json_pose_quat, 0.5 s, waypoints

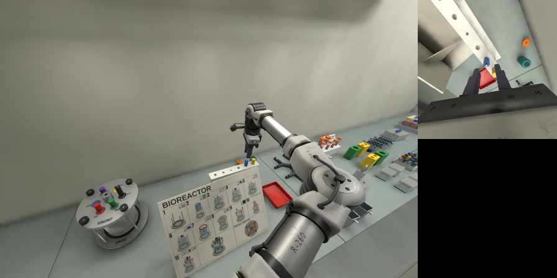R 694 -398 250, -1 0 -100, 93 -36 -1, 32. Base. Camera 253 -30 699, 78 -28 -56, -34 -94 0
{"arm": {"position": [0.694, -0.398, 0.250], "rotation": [0.004, -0.826, -0.564, 0.004], "gripper": 0.032}, "base": [0.000, 0.000, 0.000]}

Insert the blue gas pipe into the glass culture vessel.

{"arm": {"position": [0.691, -0.397, 0.190]}}
